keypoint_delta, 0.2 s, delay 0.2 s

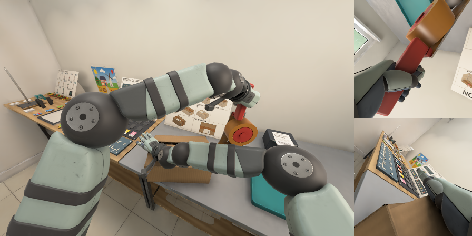R -133 418 394, -27 89 38, -52 -47 72, 24, tips 47 87 63, 22 118 85, 3 129 86, -14 121 83. L 245 163 429, 25 19 95, -86 -42 30, 0, tips 43 -53 84, 16 -33 98, 5 -22 68, -6 -20 67. Base. Head 15 31. Camera 496, 0 51 86, 100 0 0

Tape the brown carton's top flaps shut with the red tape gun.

R507512504489498496488503485t501500500i500502497m500500500r500501499 L515544501493503501500509498t498490493i501501499m500501494r500500495 B500500500 E499501
